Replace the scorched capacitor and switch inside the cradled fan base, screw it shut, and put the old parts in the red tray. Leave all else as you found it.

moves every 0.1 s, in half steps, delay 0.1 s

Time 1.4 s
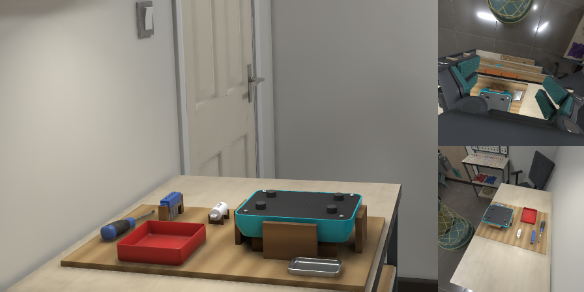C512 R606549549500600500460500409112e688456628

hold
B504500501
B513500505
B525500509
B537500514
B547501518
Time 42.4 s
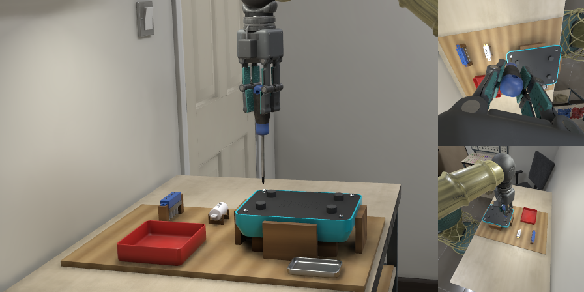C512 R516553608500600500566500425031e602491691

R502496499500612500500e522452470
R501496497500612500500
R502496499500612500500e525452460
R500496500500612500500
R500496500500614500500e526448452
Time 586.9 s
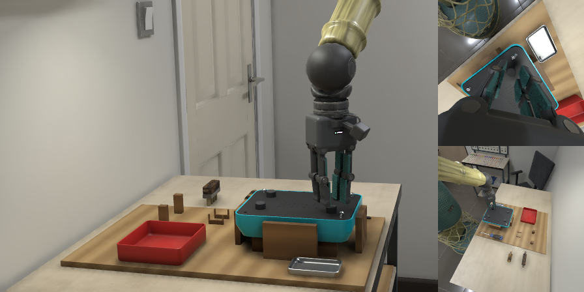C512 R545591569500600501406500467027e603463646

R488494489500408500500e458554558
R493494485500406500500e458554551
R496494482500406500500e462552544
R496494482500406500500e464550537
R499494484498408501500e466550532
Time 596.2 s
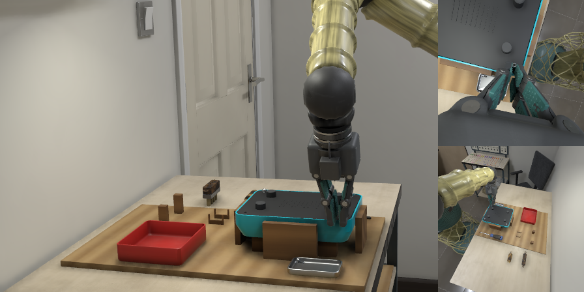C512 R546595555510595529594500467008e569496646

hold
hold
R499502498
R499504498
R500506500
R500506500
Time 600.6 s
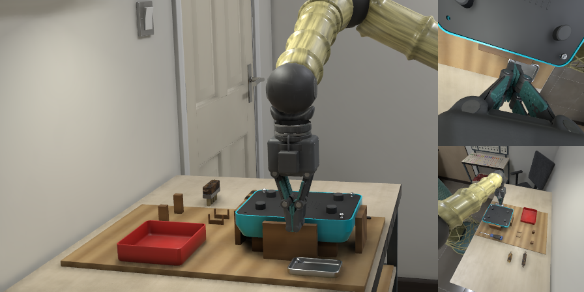C512 R526598552500600499595499469000e567507660

R502544499e488520495
R502536499e491516497
R502528499e492514496
R502520499e495508497
R502514499e497506497
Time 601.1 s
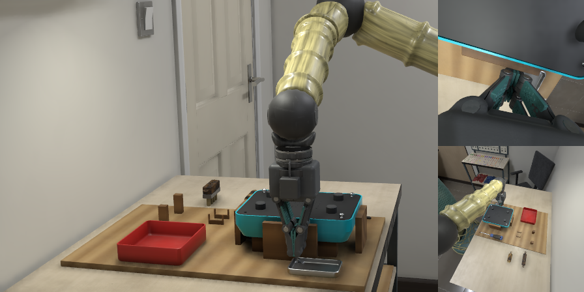C512 R527609552500600499595499469000e564513659

R500506500e497504499
R500502500e499500498
hold
hold
hold
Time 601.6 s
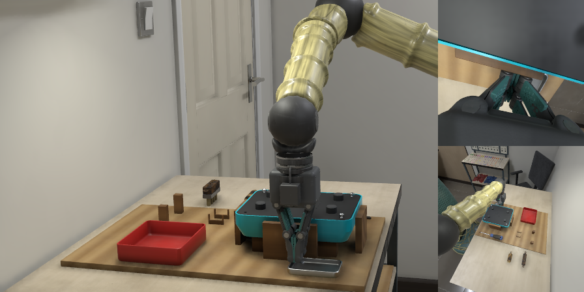C512 R527611552500600499595499469000e564513659

R500504500
R500510500
R500512500
R500510500
R502500499
hold
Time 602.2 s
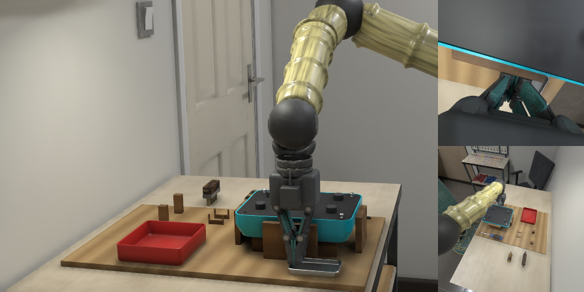C512 R527612552500600499595500469000e564513658

R499500498
hold
hold
hold
hold
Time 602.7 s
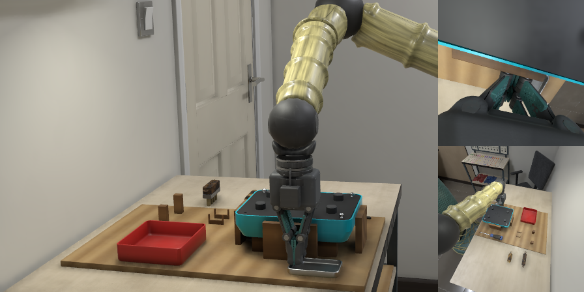C512 R527612552500600499595499469000e564513658

hold
R503500497
R504502492
R505502490
R505500488
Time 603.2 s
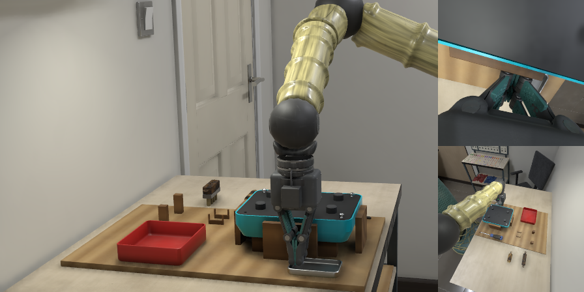C512 R527612551500600499595499469000e564513658

R506502487
R506502487
R506500487
R505500488
R506502487
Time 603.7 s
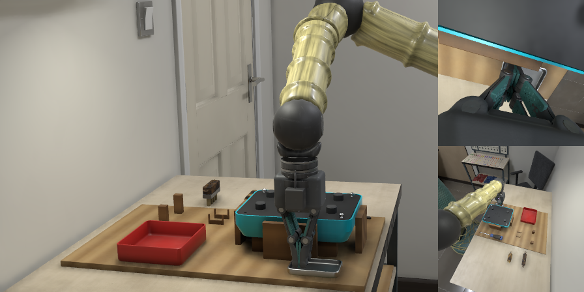C512 R529612548500600500595500469000e563512655

R506502487
R506502487
R505502488500500500500
R505500488
R505500490
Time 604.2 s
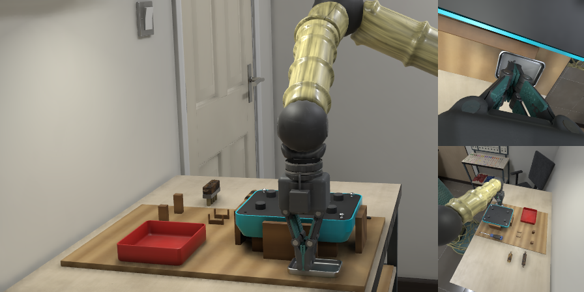C512 R530612545500600500595500469000e562511652

R505502490
hold
R501500497
hold
hold
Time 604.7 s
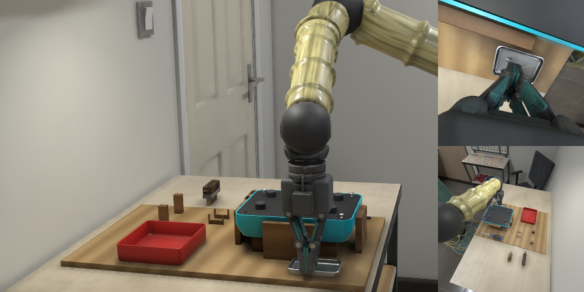C512 R531613543500600500595500469000e562511650

hold
R499492504500486500500
R497486511500468500500
R494490521500454500500e500518527
R492498526500444500500e498528534
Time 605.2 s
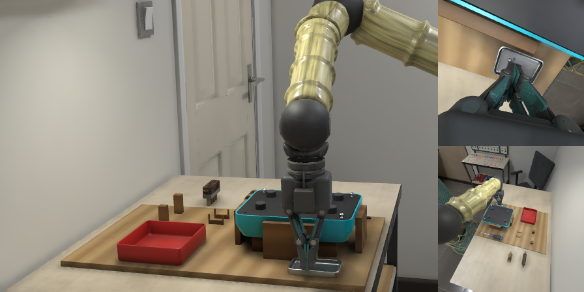C512 R531611544500600500598500480000e562511652

R494504521500450500500e498526528
R499508509501462502500e497518516
R501504502501478502500e497510505
hold
hold
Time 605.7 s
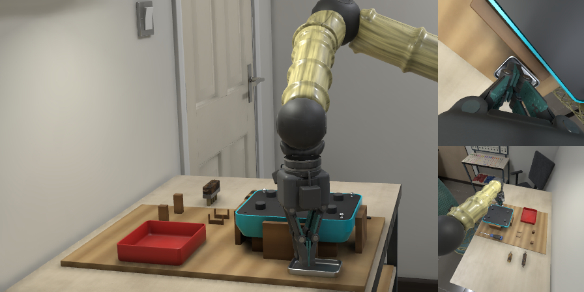C512 R530612548500600500598500519000e562517658

hold
R500502500
R500506500
R500510500
R500510500
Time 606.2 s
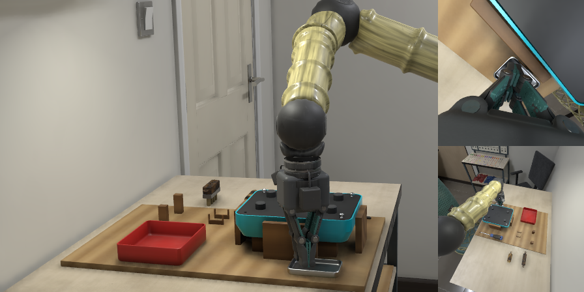C512 R529612548500600500598500519000e562517658

R500498500
hold
hold
hold
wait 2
R502500499
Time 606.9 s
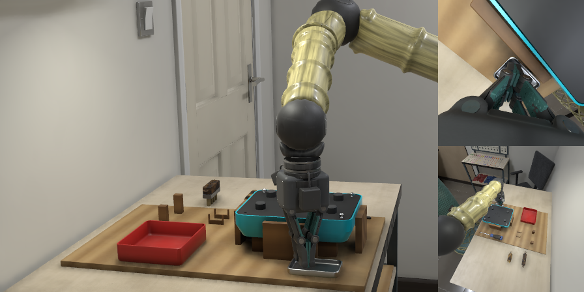C512 R529612548500600500598500519000e562517657

R501502497
R502502493
R503502489
R505502488
R505502488
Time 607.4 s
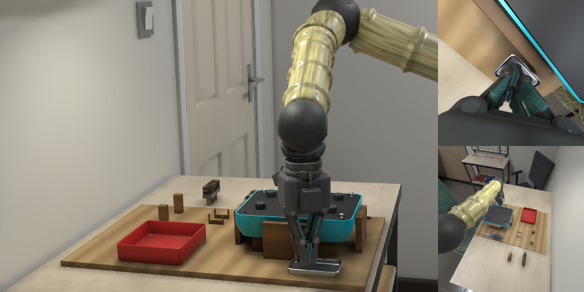C512 R530612547500600500598500519000e561517656

R506502487
R507502489
R509502489
R509502489
R510502491
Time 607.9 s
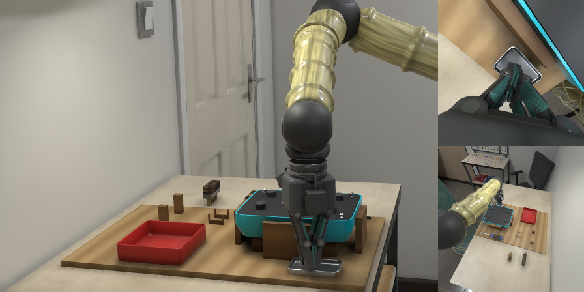C512 R531612544500600500598500519000e561516654

R510502493
R510502493
R508502493
R507502496
hold
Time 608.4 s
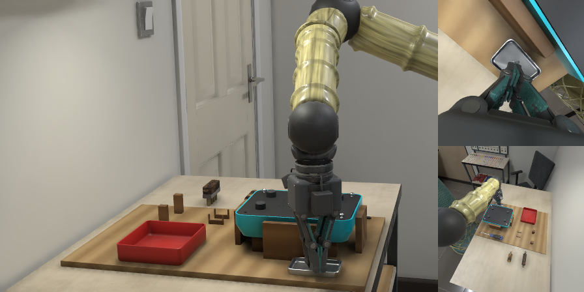C512 R534612542500600500598500519000e560515652

hold
hold
R500496500
R500492500
hold
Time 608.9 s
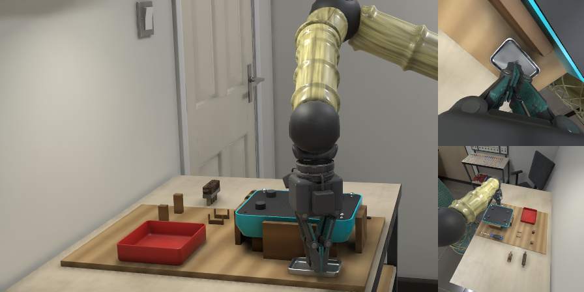C512 R534612542500600500598500519000e561515652

R501496497
hold
hold
R500494500502482499530
R500488500504460501500e497506499
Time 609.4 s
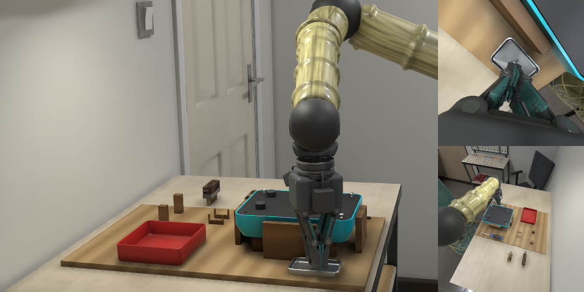C512 R534611542500600500598500520000e561514652

R501486497508434504500e495508497
R501486497509414508500e494508496
R500488500509406510500e496508501
R498488501507404510500e501506508
R494488502506404511500e504506518
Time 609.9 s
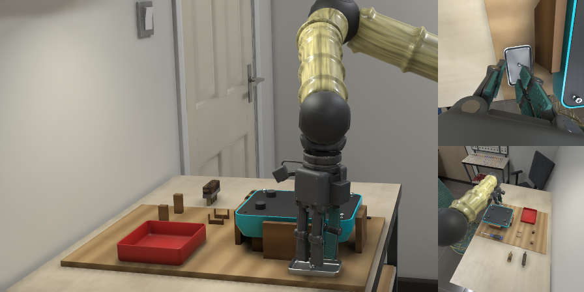C512 R534607542492600505560500580030e560516651

R492488502504404511500e505512528
R493490504502404512500e505522541
R492492507500404513500e507526548
R492492507496404514500e510532558
R491492505494406513500e511538560
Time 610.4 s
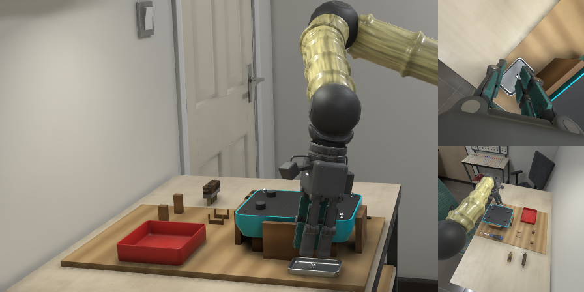C512 R532605543481598494474500596030e561520660

R491494505493412511500e510544558
R491494505492414509500e510552556
R495496504494438506500e507544542
R498498501497472503500
hold
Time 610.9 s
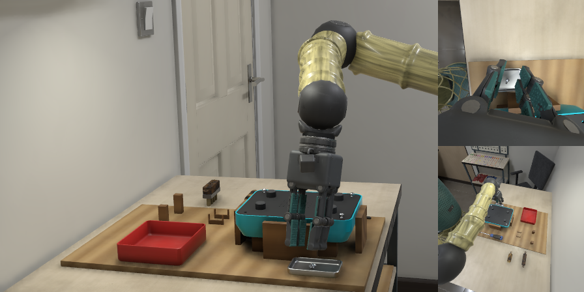C512 R530603544483596476419501558030e564532674

hold
hold
hold
hold
R500502500500500500488
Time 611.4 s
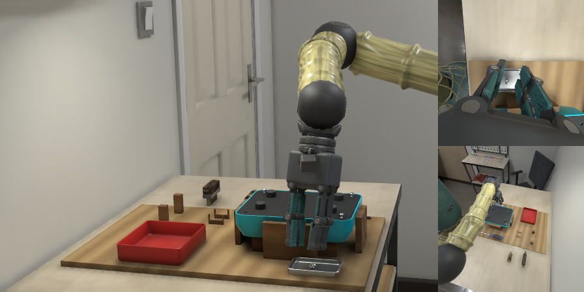C512 R530603544484596475417500556030e564532674

R501508502
R503514501
R503518501
R501520502
R500522500
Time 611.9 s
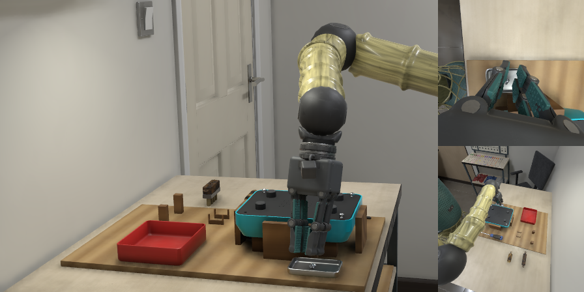C512 R530606544484596475417500556018e563533675

R502522499
R502518499
R500512500e497510499
R500506500e498510501
hold
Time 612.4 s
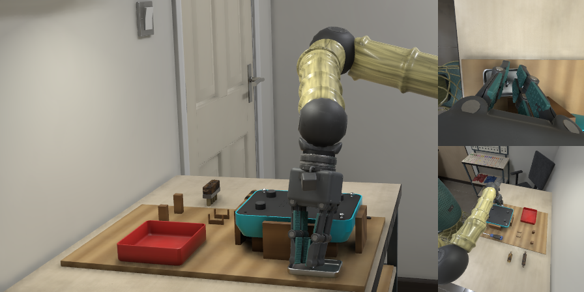C512 R530611544484596476417500556018e563535674

hold
hold
R500504500
R500510500
R500512500
R502510499
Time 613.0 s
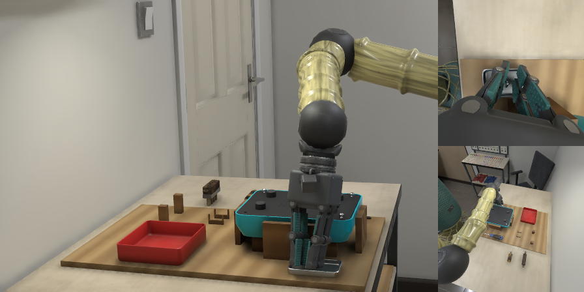C512 R530612545484596475417500556018e563536674

R500500500
hold
hold
hold
hold
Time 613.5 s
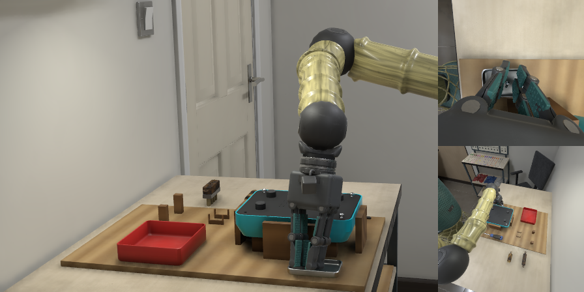C512 R530613545484596476417500556018e563536674

hold
R501500497500500500482
hold
hold
R500498500
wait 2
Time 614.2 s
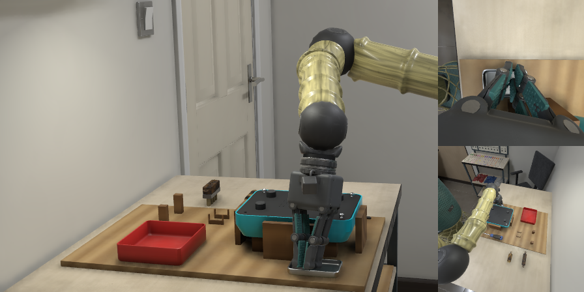C512 R531613544484596476417500556008e563536674

hold
R500486500
R500472500
R500464500e506486504
R500464500
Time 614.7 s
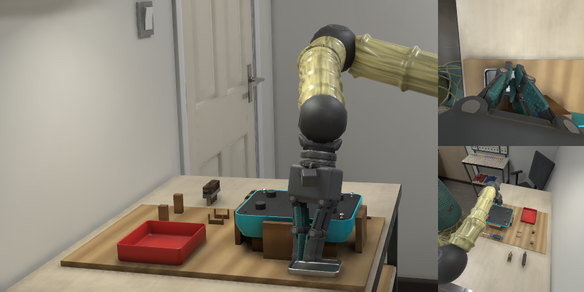C512 R531608545484596475417500556008e563534674

R500468500
R499466498
R499466498
R500466500e505490503
R500466500
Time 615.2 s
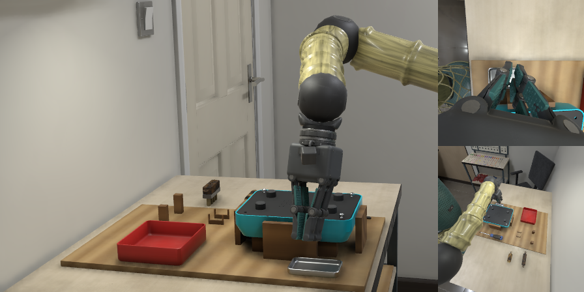C512 R530599544484596476417500556008e565529675

R500466500
R500466500
R501468502
R501466510e509490510
R503470522500506500500
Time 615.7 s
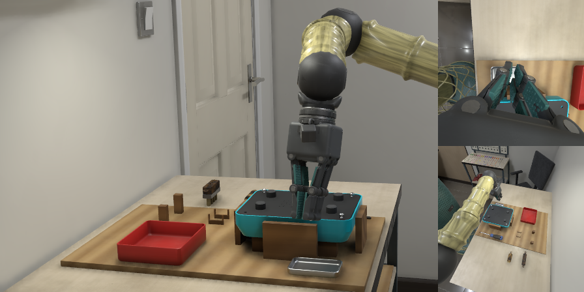C512 R531590545484596476417500556008e567525675

R505482541500536500500
R506494557502568499500e535454524
R508498563502586499500e535450518
R506500565501594497500e535446510
R507500567501598497500e532444502
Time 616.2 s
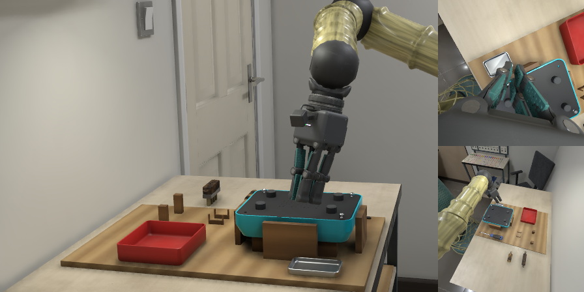C512 R532587558474596487456501590008e574516681

R511500568502598499500e528448497
R514500569502600499500e528450495
R514500571502600499500e525454494
R518500570501600497500e523460495
R520498567501600497500e522466495
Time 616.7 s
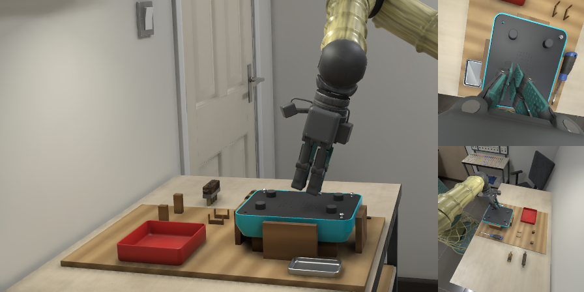C512 R535587577474596512546501589008e582503682

R521500567503602497500e522470497
R523500564503600497500e521474501
R524500562501600497500e523478505
R525502557501600497500e525480511
R521508546502594499500e517488507
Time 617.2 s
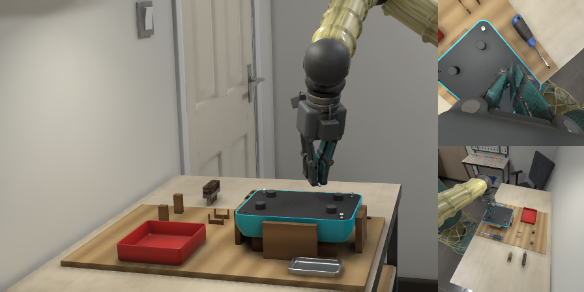C512 R542587595495596528599500515008e589496683

R518516530502582499500e510494505
R511522513501550497500
R503522503
R500518500500502500500
R500514500
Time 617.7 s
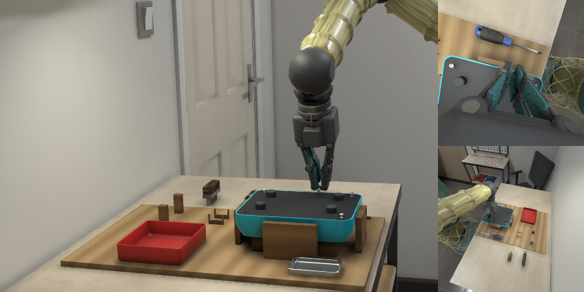C512 R545592601510596528594499467008e591494684

R500508500
hold
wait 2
R502502499
R502506499
R500510500
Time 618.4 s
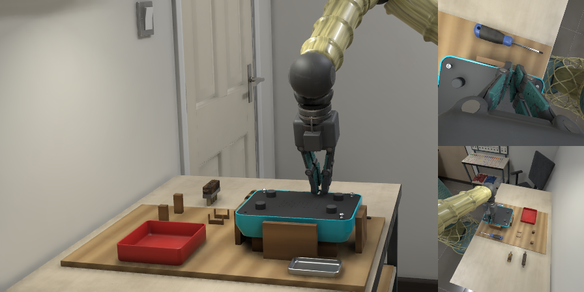C512 R545593601510596527594500467008e591495684

R499512498
R500500500
hold
hold
hold
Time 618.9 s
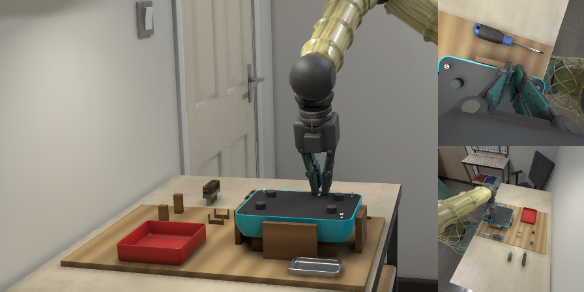C512 R545594601510596527594500467008e591495684

R499500498
hold
R499500498500500500512
hold
hold
R500500500
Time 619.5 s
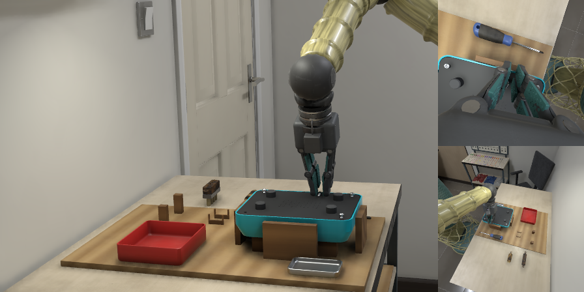C512 R545594601510596527594500467019e590495684

hold
hold
hold
R500492500
R499482498
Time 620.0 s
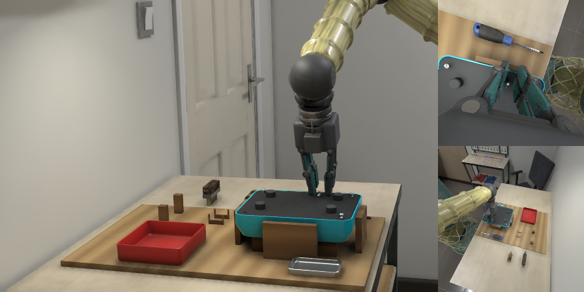C512 R545594601510596527594500467020e590495684

R497474490
R494474481
R490482468e486494475
R487492460e478500469
R486496464e478498469
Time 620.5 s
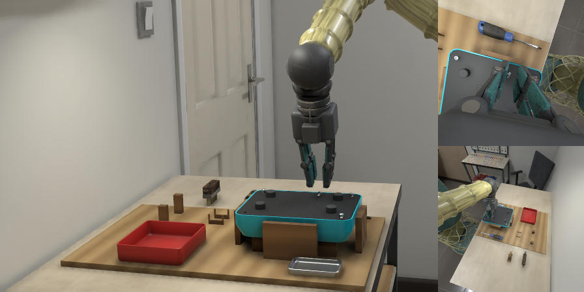C512 R543588596510596527594500467020e590492681

R491496473e484496478
R497498484
hold
R498500501
hold
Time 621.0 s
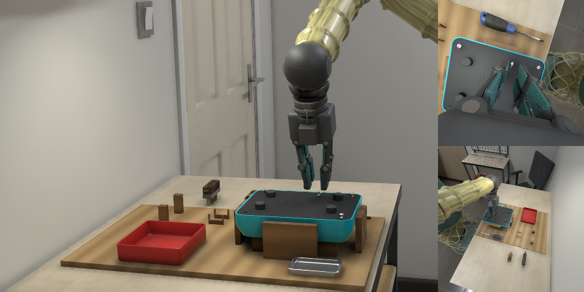C512 R541588591510596527594500467020e587492675

hold
hold
R501494504483500506500
R503490510466502513500
R505488515459502515500e555542604
R504490513458502513500e556552604
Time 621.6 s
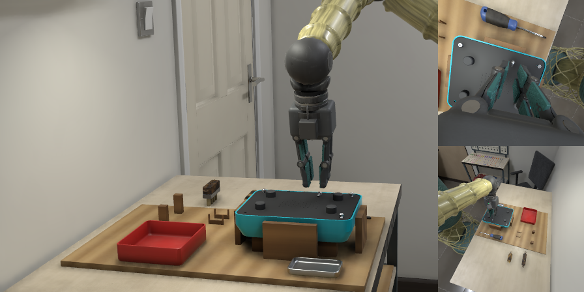C512 R541587591507598520594500467020e591494684

R503492510458502513500e559556599
R503492510459502515500e560558594
R506496513459502515500e560564590
R504498513459502515500e563570585
R504500511459502515500e565574578
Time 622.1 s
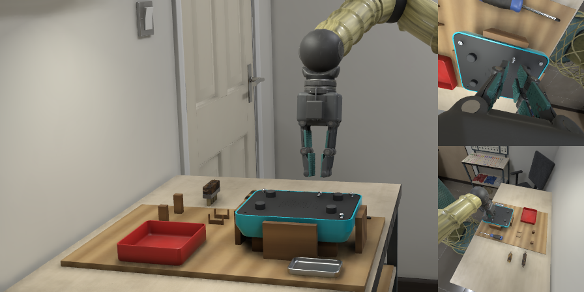C512 R542585595493598481594500465020e607509710

R504500511459502515500e565578572
R504500511461502515500e563580566
R504500511459502515500
R504502511459502515500
R506504511459502515500
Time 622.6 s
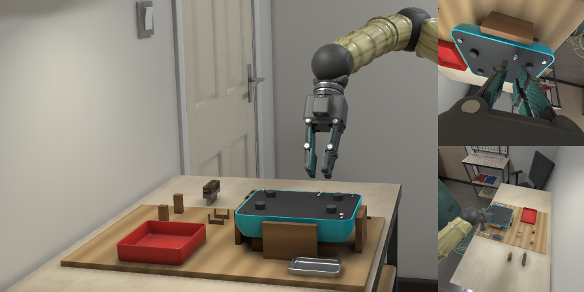C512 R543585598478580444593500463020e624529729

R506506511461502515500
R505506509459502515500
R503506510459502517500
R504506511461502517500
R504506507470500512500e539560517
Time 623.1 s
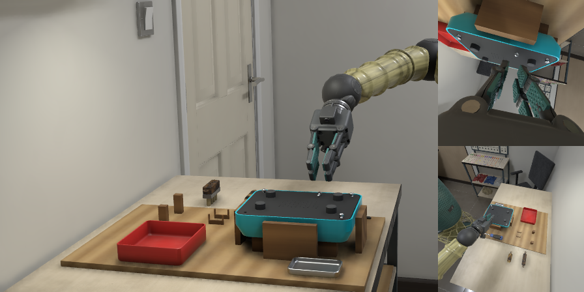C512 R545586601467550420592500462020e640551739

R502508506482500508500e524536509
hold
R500504500496500501500
hold
hold
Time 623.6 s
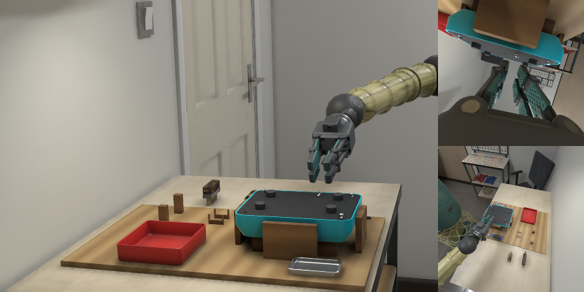C512 R545588603464534413592500462020e646560742

hold
R501500497
hold
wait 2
R498504494502500499497
R496506489
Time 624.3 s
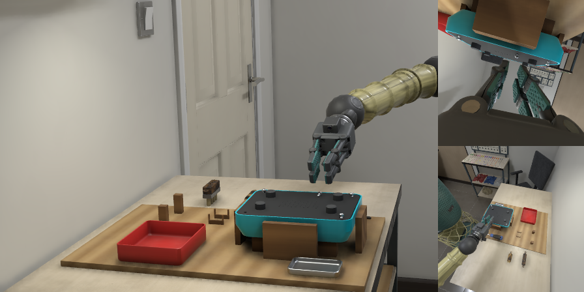C512 R545588603464534413592500462020e647561742

R494510483500500500500
R496512482
R497512484
R498512488
R498510492
